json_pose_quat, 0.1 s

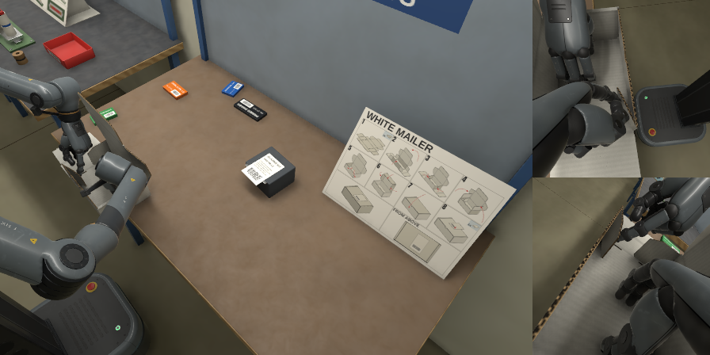R 401 -31 878, 1 0 -100, 9 100 0, 53, tips 16 10 123, 26 79 124, 6 80 124, -16 81 121. L 344 131 940, -52 33 -79, -22 84 50, 0, tips 35 -77 95, 30 -111 120, 6 -40 65, -13 -37 60. Base. Camera 285 -877 1811, 42 46 -78, 74 -68 0
{"right": {"position": [0.401, -0.031, 0.878], "rotation": [0.003, 0.047, 0.999, 0.002], "gripper": 0.053, "thumb": [0.016, 0.010, 0.123], "index": [0.026, 0.079, 0.124], "middle": [0.006, 0.080, 0.124], "ring": [-0.016, 0.081, 0.121]}, "left": {"position": [0.344, 0.131, 0.940], "rotation": [0.238, 0.174, -0.929, -0.223], "gripper": 0.000, "thumb": [0.035, -0.077, 0.095], "index": [0.030, -0.111, 0.120], "middle": [0.006, -0.040, 0.065], "ring": [-0.013, -0.037, 0.060]}, "base": [0.000, 0.000, 0.000]}

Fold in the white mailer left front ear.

{"right": {"position": [0.400, -0.033, 0.865], "rotation": [0.002, 0.046, 0.999, 0.008], "gripper": 0.051, "thumb": [0.017, 0.014, 0.124], "index": [0.026, 0.080, 0.125], "middle": [0.006, 0.081, 0.124], "ring": [-0.016, 0.082, 0.121]}, "left": {"position": [0.346, 0.132, 0.939], "rotation": [0.237, 0.173, -0.930, -0.222]}, "base": [0.000, 0.000, 0.001]}
